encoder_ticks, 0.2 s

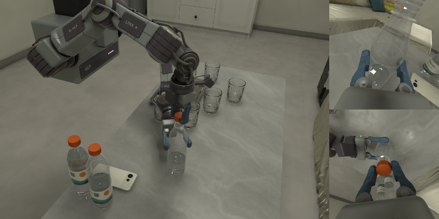R joints 133 -15 -32 72 -61 -52 -17, 472 -201 241, 0 0 -100, 85 -52 0, 30. L joints 89 -12 42 68 -24 24 -68, 472 -197 123, 54 -82 -21, -84 -55 -1, 60. Torso joints 121. Base. Camera 649 -804 701, -28 77 -58, 93 37 3
3562,1874,1687,2865,1349,1453,1860,30,3059,1915,2531,2817,1773,2323,1280,60,121,0,0,2048

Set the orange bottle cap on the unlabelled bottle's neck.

3556,1870,1684,2869,1353,1462,1856,0,3059,1915,2531,2816,1773,2323,1280,54,121,0,0,2048
